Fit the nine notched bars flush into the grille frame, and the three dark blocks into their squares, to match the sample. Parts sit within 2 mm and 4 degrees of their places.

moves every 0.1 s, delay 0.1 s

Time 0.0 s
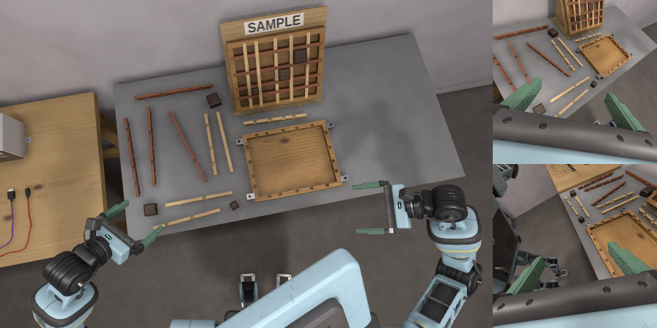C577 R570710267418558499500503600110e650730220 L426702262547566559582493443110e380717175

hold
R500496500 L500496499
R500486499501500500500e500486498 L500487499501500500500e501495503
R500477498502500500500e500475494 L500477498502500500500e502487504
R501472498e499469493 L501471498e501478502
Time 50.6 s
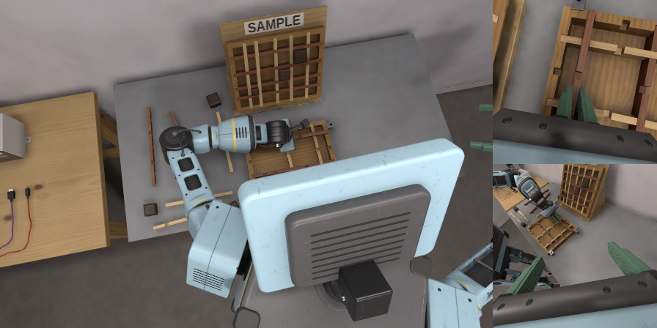C577 R652694323425558531541503591110e671699241 L539774339538590521520515403011e443715313

L500501497499500500500
L500501497496500500500
L500502498494500499500
L500504498492500499500
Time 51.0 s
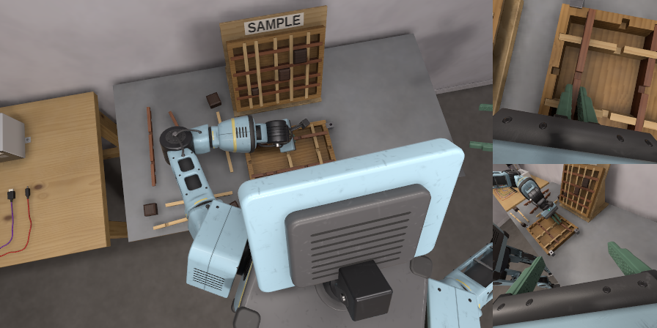C577 R652694323425558531541503591110e671699241 L539774338539591517520510402011e443715313

L500505498492500499500e501497502
L500505499494500499500
L500504499496500499500
hold
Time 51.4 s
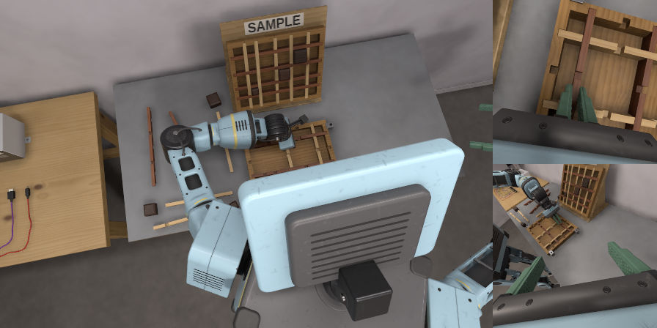C577 R652694323425558531541503591110e671699241 L539776338541591509520501402011e444714313

hold
L500500500500500500500
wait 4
L500500500500500500512
hold
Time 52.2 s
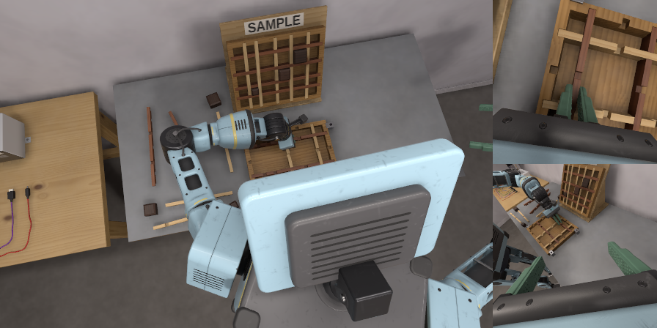C577 R652694323425558531541503591110e671699241 L539776338541591509520501402011e444714313

hold
hold
L500497500
L500491499
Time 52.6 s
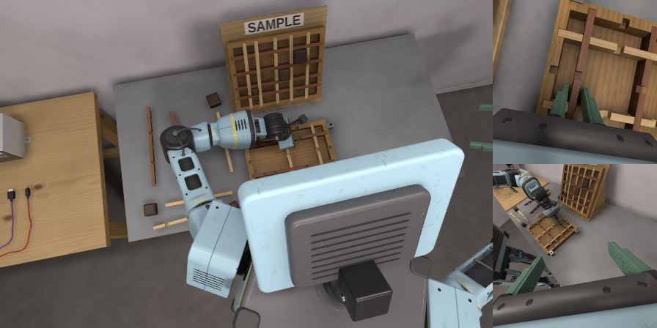C577 R652694323425558531541503591110e671699241 L539776338541591509520501402023e444714313

L499480499
L499469498
L498465496
L496469493
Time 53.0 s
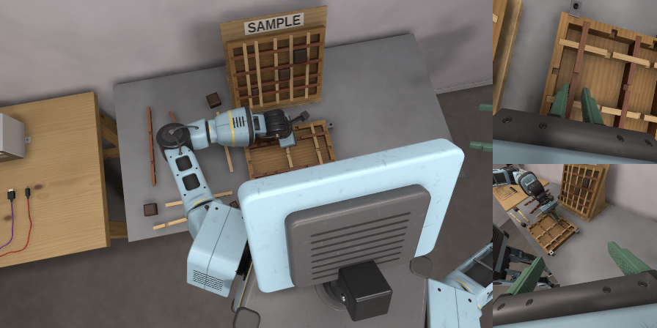C577 R652694323425558531541503591110e671699241 L538764337541591509520501402023e442709314

L494479492
L494490492
L496497494
hold
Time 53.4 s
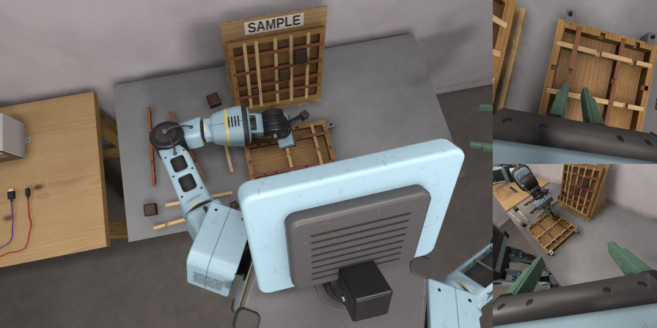C577 R652694323425558531541503591110e671699241 L536758334541591509520501402023e439707314

hold
hold
B496498505
B486494518
B472488536
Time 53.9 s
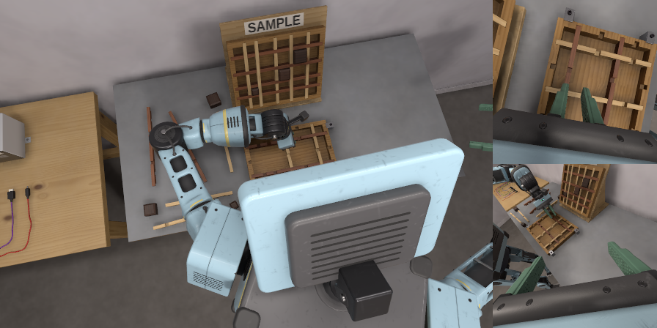C577 R651694324425558530540504592110e671699241 L535758333541591509521500402023e437707309

B460482550
B454478558
B454478558
B461482551
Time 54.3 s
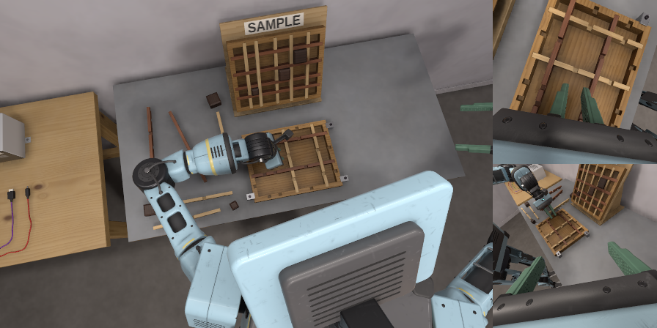C577 R636694320421558518525503597110e669699243 L520757311539591515536501407023e427707270

B473487536
B487494518
hold
hold
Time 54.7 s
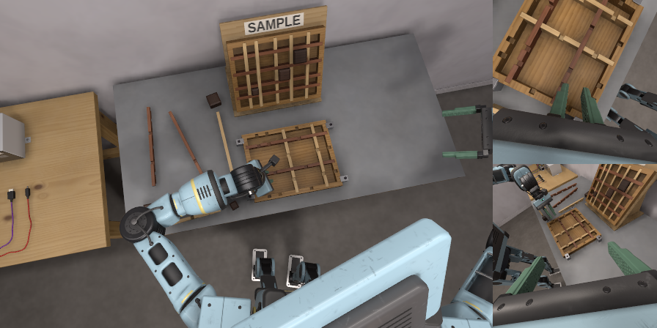C577 R628694317419558511516503599110e668699243 L513757297537591519544501410023e424707253

hold
hold
hold
hold
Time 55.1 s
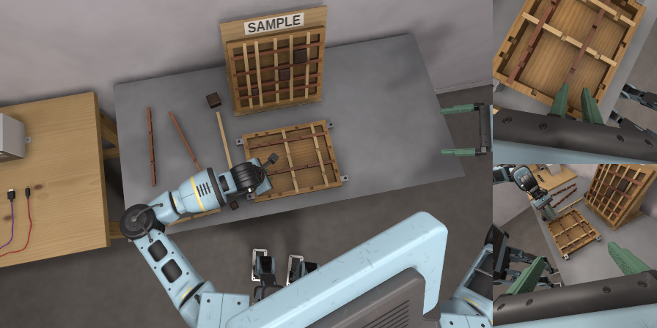C577 R628694318419558511516503599110e668699243 L513758299537591519544501410023e424707254

hold
L492500497500501499504
L483500491501501498500
L470500484501502497500
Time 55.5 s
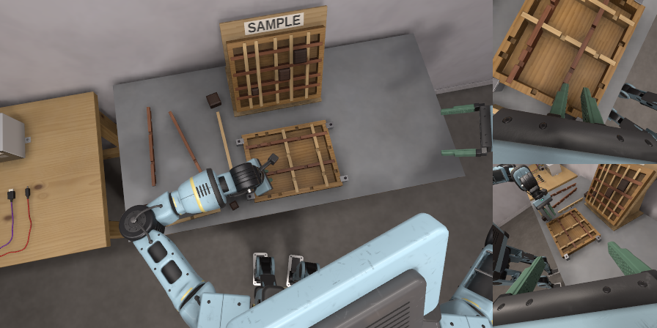C577 R628694318419558511516503599110e668699243 L511758298538591519543500410027e421706251

L459500479501503496500
L452500477502503495500
L450500475502503495500
L450500475501504495500
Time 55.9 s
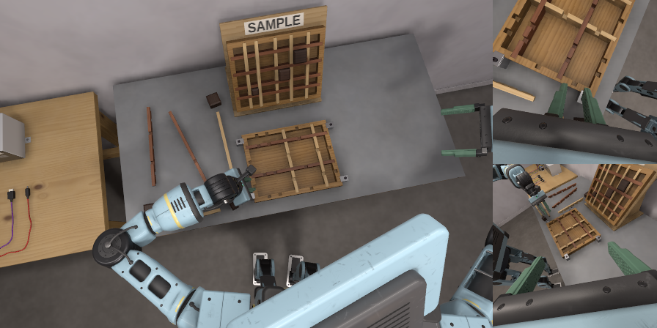C577 R628694318419558511516503599110e668699243 L492758288544587520540501408027e405697229

L451500475501504494500
L451500475501504494500
L450500475501504495500
L450501475501504495500
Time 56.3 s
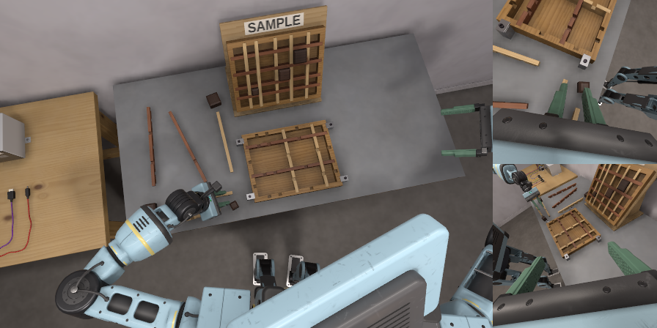C577 R628694318419558511516503599110e668699243 L470757276552583519535500406027e398682206

L451503476502504494500e499475464
L452508477502503494500e501485470
L456513478501503495500e501492478
L468519483501503496500
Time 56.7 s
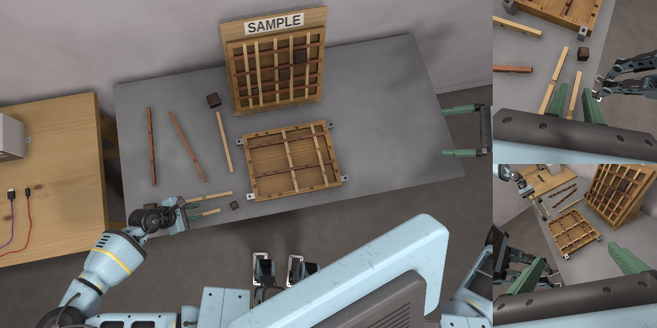C577 R628694318419558511516503599110e668699243 L449760265559578519531500405027e398674193

L481522490
L491521495
L497515499500501500500
L500507500
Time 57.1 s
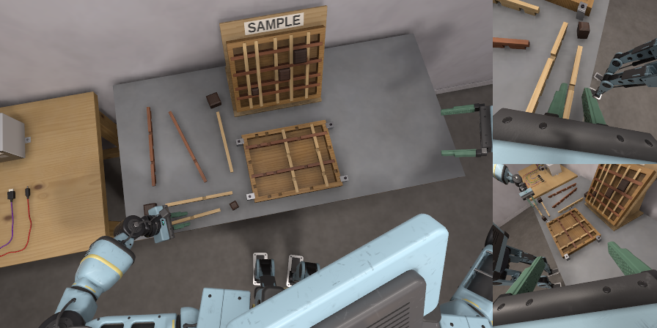C577 R628694318419558511516503599110e668699243 L441768261562576518529500404027e398676194

hold
hold
hold
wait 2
L500500501
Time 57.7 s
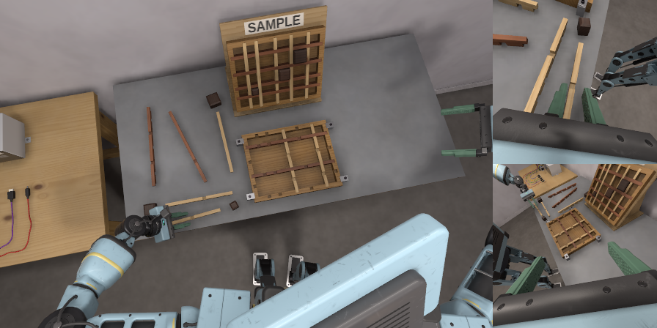C577 R628694318419558511516503599110e668699243 L441769261562577518528500404027e398677195

hold
hold
hold
L499505500
L497511501501500501500
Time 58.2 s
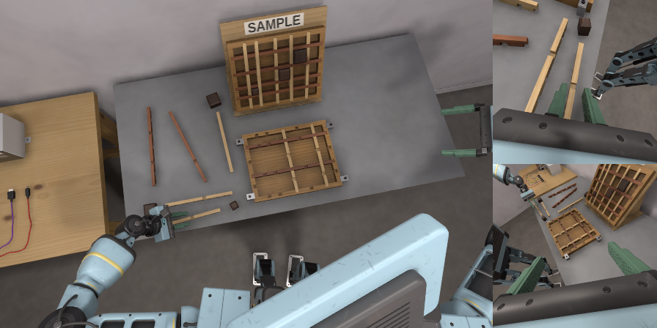C577 R628694318419558511516503599110e668699243 L441769262562577518528500404027e398677195

L497515501
L499516500
L500512500
L499508500
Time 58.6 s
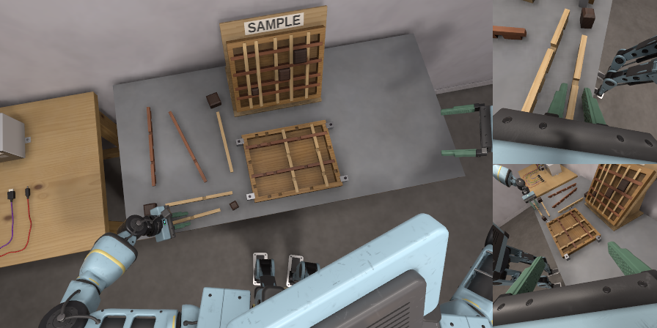C577 R628694318419558511516503599110e668699243 L440776262561577519528501404027e398680198

hold
hold
hold
L500500500500500500473
hold
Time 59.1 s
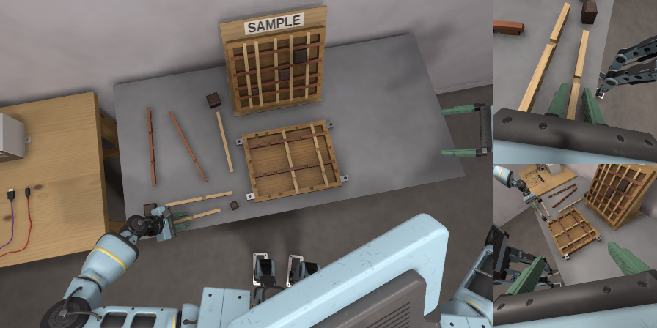C577 R628694318419558511516503599110e668699243 L440777262561577519528501404027e398680199

hold
hold
hold
hold
L500495500
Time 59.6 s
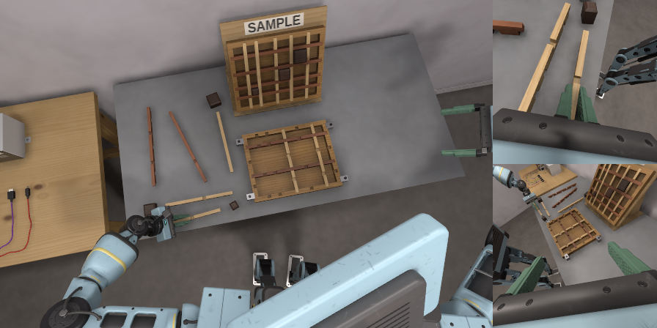C577 R628694318419558511516503599110e668699243 L440777262561577519528501404011e398680199

L500486500
L505474502500498500500
L513462504500494499500
L523461511499489498500
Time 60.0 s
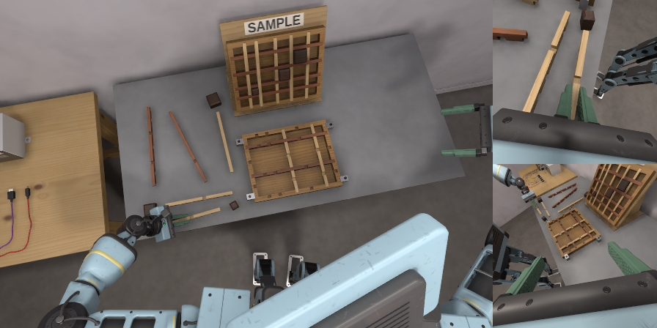C577 R628694318419558511516503599110e668699243 L441769263561577520530501405011e398675194

L530472520499483498500
L532482525498480498500
L527489526499482498500
L520495526499485498500
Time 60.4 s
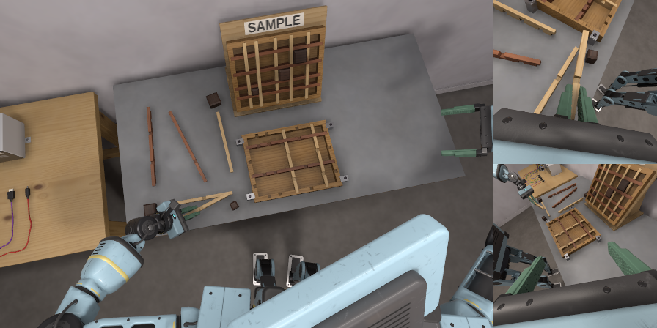C577 R628694318419558511516503599110e668699243 L454757272556576534553498415011e398673196

L517497525499486498500
L516497525500486498500
L515498527500486499500
L515499528499487499500
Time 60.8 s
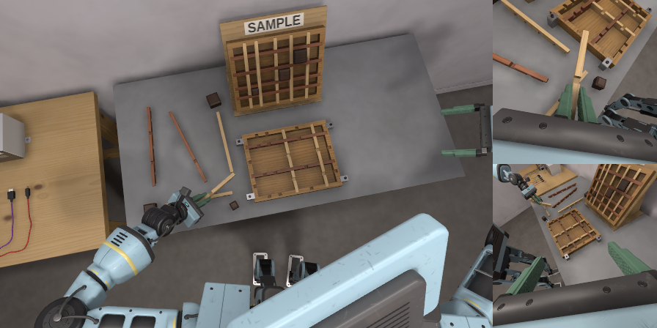C577 R628694318419558511516503599110e668699243 L462756283550574544569496428011e398678204

L514499529500486498500
L515499532500484498500
L519499535500482498500
L522499539501480498500
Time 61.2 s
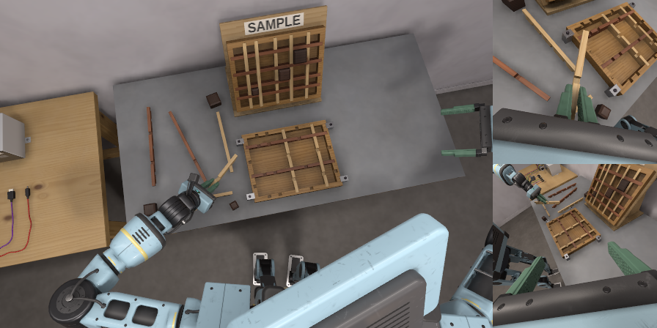C577 R628694318419558511516503599110e668699243 L469756296542573554583493445011e400690214

L528500540501477498500
L535501539501474497500
L542501531501473497500e539551549
L546502520502474498500e547549547
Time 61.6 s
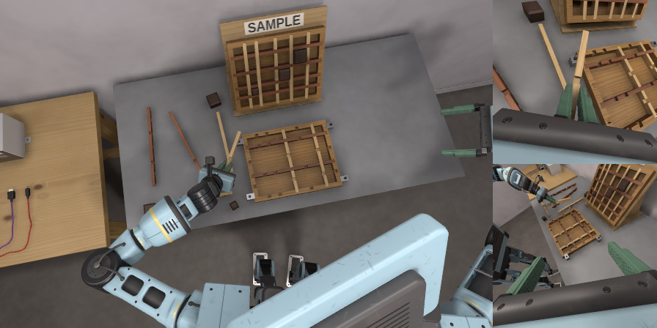C577 R628694318419558511516503599110e668699243 L482756313523571566597490477011e411711234

L541503508502480499500e544540535
L530505498501486499500e533527522
L525505494500490499500e524506523
L524506493500491499500e520483534
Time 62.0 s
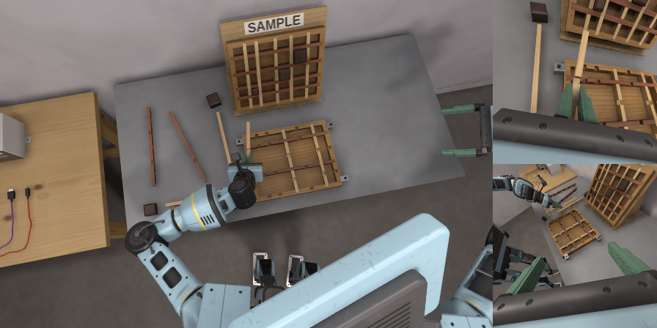C577 R628694318419558511516503599110e668699243 L498758316506570572599487504011e427723247

L524507494501491499500e521469541
L525513491500491500500e528470540
L518514492500494500500e525478529
L508513496e514484516
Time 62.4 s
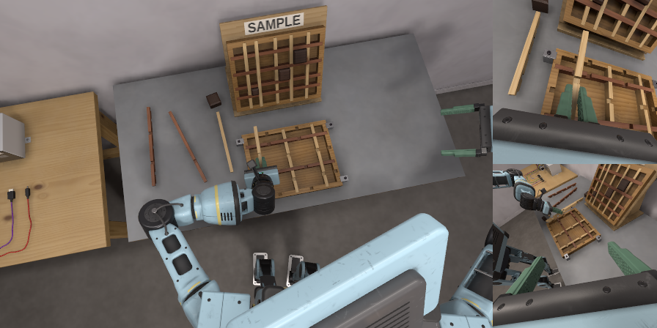C577 R628694318419558511516503599110e668699243 L510762313497568573598486517011e437711263

L500511498e505492507
Le501496502
hold
hold
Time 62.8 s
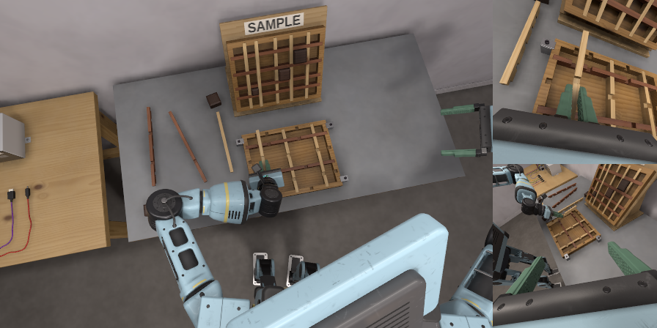C577 R628694318419558511516503599110e668699243 L510765313497569573597486518011e438708264

hold
hold
L500505501e504495504
L500509502e506491507
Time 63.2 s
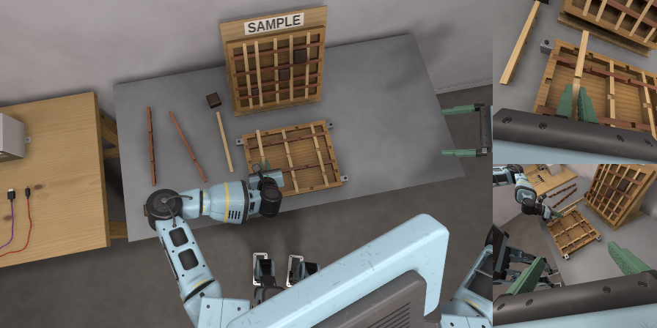C577 R628694318419558511516503599110e668699243 L510766313497569572597486518011e439707265

L500509501500499500500e506491507
L500507500e505493505
L500504499499500500500
L500503497498500500500
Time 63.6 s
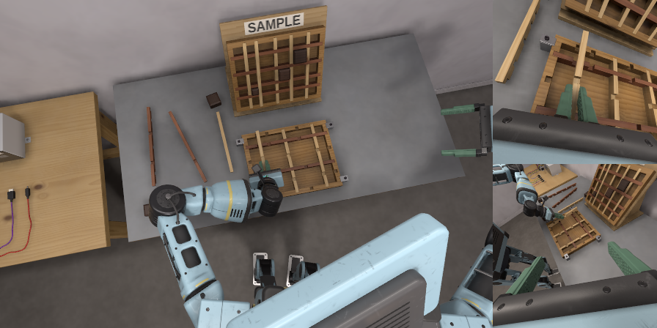C577 R628694318419558511516503599110e668699243 L510769313496569572597486518011e441705267

L500505498496500499500
L500507499495500499500
L500508500495500499500
L500508500495501499500
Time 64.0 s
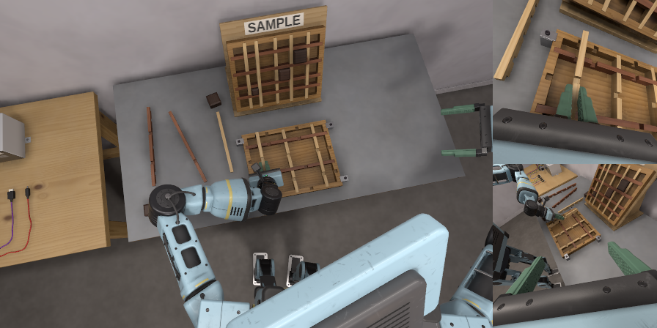C577 R628694318419558511516503599110e668699243 L510772313497573568597486519011e440705267

L500507500
L499505500499500500500
L498503500
L497502500
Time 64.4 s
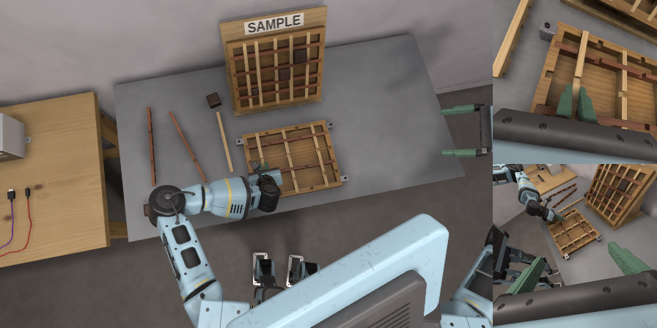C577 R628694318419558511516503599110e668699243 L510774313498575566597486519011e440705267

L497503500499500503500
L497503499498500506500
L498503500499500508500
L498504500499499508500
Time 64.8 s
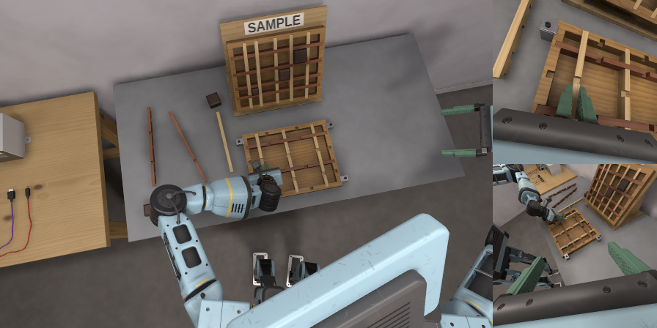C577 R628694318419558511516503599110e668699243 L510775313494576564598491519011e442705268

L498504500499499507500e511498506
L499504500499500504500
L499503500499500502500
hold
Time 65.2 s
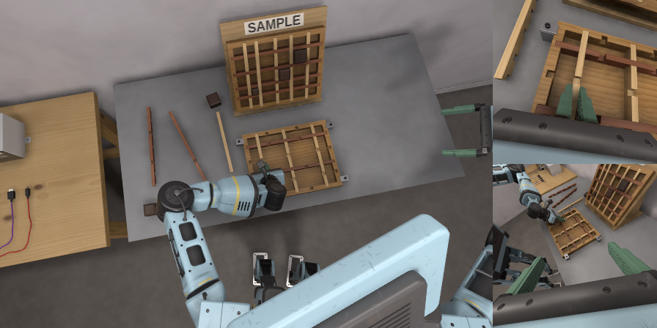C577 R628694318419558511516503599110e668699243 L510776313488576563598499519011e446705270

hold
L500500500500500500500
hold
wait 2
L500500500500500500516
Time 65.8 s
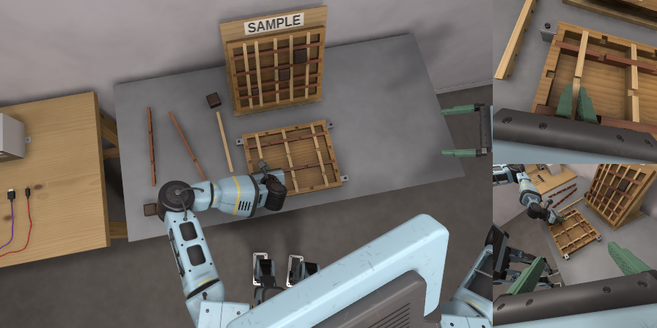C577 R628694318419558511516503599110e668699243 L510776313488576563598500519011e446705270

hold
hold
hold
hold
L500494500
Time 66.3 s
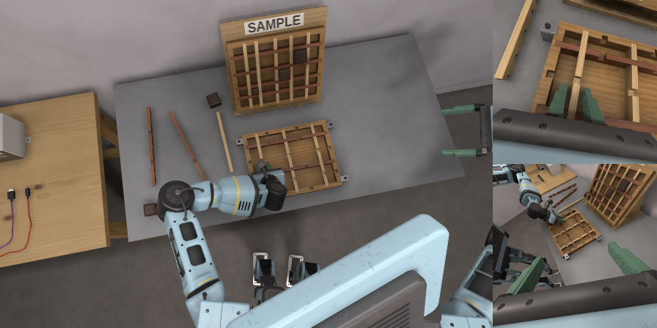C577 R628694318419558511516503599110e668699243 L510776313488576563598500519027e446705270

L498486500
L489475503
L477468506
L462471509501500501500e466476485
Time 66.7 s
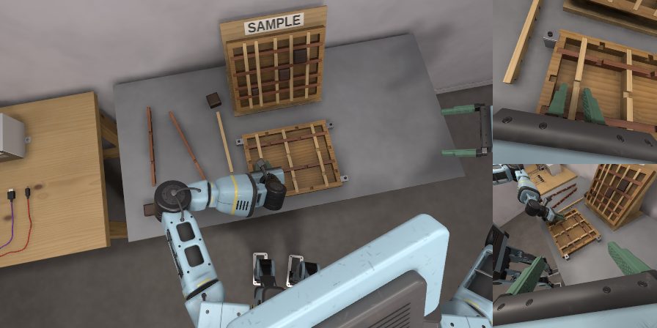C577 R628694318419558511516503599110e668699243 L506768314488576564598500519027e439699268

L452480512e460479477
L447489513501501500500e459485471
L446493513502501500500e461488468
L445496514e466490468
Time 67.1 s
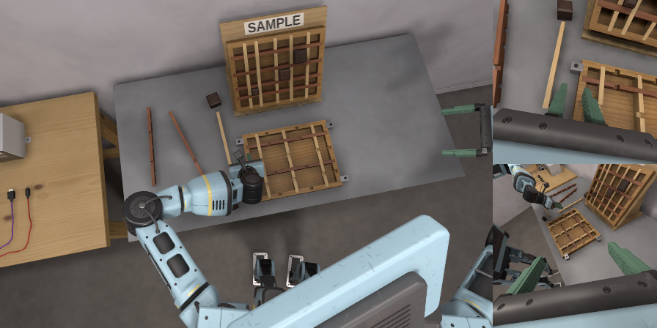C577 R628694318419558511516503599110e668699243 L485760318488575565598500518027e422692256

L445498514501501500500e471492468
L445500514502501500500e474494468
L445500514e478495470
L445500513501501500500e482495472
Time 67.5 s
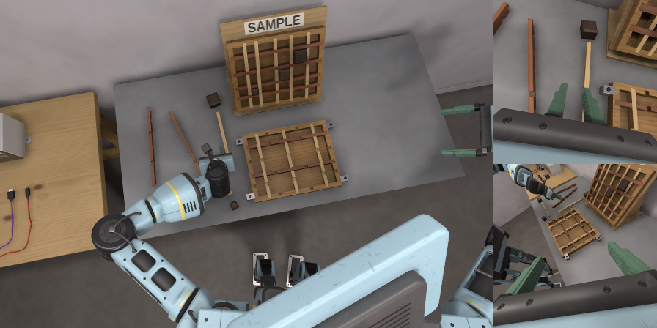C577 R628694318419558511516503599110e668699243 L460759324489573567599500517027e410689242

L445500513502501500500e485497474
L445500514e489497479
L446502514501500501500e492497484
L446501515502501501500e494498487
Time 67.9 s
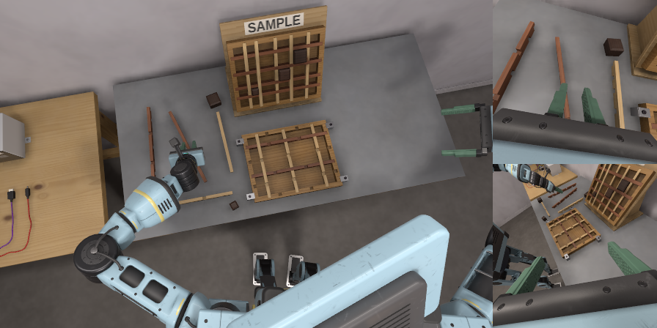C577 R628694318419558511516503599110e668699243 L436759330489572569599500516027e405687232

L445504513502501500500e496499492
L446507512
L449508513501501500500
L458512511502501500500
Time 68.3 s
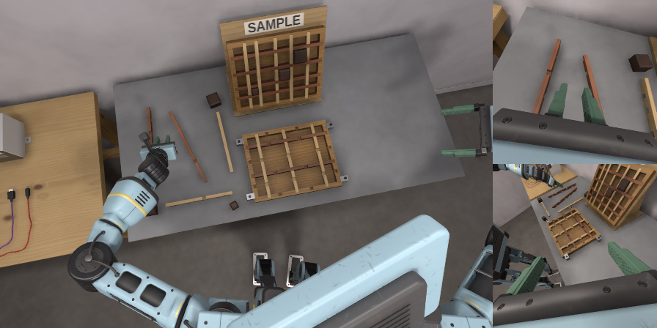C577 R628694318419558511516503599110e668699243 L411762335490570571599500515027e404687231

L468516508
L482516504
L495513502
L500509500
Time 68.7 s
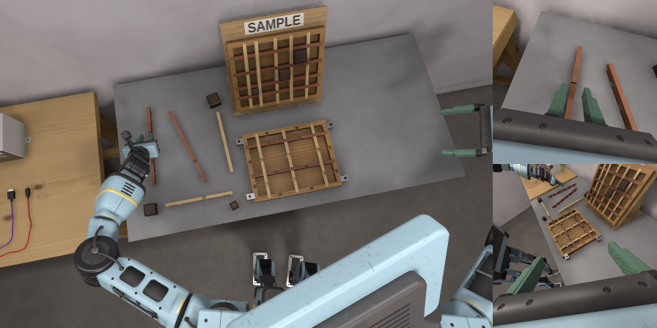C577 R628694318419558511516503599110e668699243 L400768338490569572599499514027e406689234

hold
hold
L500505499
L500511499501500500500
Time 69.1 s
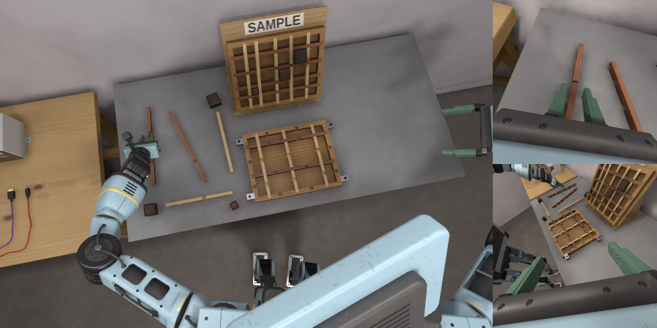C577 R628694318419558511516503599110e668699243 L400769338490569572599500514027e407690234

L500515500
L500516500
L501512500
L500508500
